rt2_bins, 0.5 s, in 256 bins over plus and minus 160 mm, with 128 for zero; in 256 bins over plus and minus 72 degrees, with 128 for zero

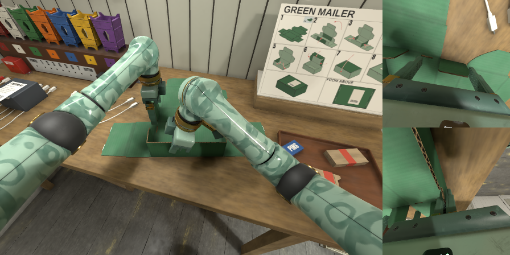R 444 53 50, 0 35 -94, -100 -1 -1, 2. L 616 129 47, -2 1 -100, 100 1 -2, 110. Base. Head 0 49. Camera 160 0 468, 66 0 -75, 0 -100 0

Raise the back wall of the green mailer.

0 128 128 128 128 128 128 254 108 128 152 128 138 128 0 128 128 128 128 128
